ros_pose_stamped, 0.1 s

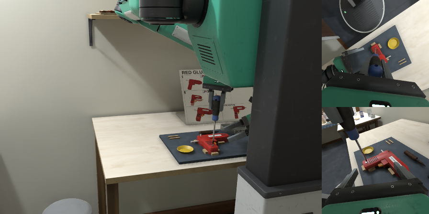R 411 -142 84, 30 83 -47, 94 -34 0, 110. L 394 -67 208, 0 3 -100, 67 74 2, 32. Base. Camera -686 461 562, 92 -26 -29, -27 -96 1
right_pose: {position: {x: 0.4106, y: -0.1416, z: 0.0836}, orientation: {x: -0.703, y: -0.491, z: -0.422, w: 0.296}}
right_gripper: {position: 0.1100}
left_pose: {position: {x: 0.3944, y: -0.0669, z: 0.2082}, orientation: {x: -0.357, y: -0.934, z: -0.013, w: 0.004}}
left_gripper: {position: 0.0315}
base: {forward: 0.0000, left: 0.0000, turn_left: 0.000}

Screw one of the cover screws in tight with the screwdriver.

right_pose: {position: {x: 0.4103, y: -0.1415, z: 0.0835}, orientation: {x: -0.703, y: -0.491, z: -0.422, w: 0.296}}
left_pose: {position: {x: 0.3935, y: -0.0671, z: 0.2095}, orientation: {x: -0.142, y: -0.990, z: -0.009, w: 0.002}}
left_gripper: {position: 0.0003}
base: {forward: 0.0000, left: 0.0003, turn_left: 0.000}
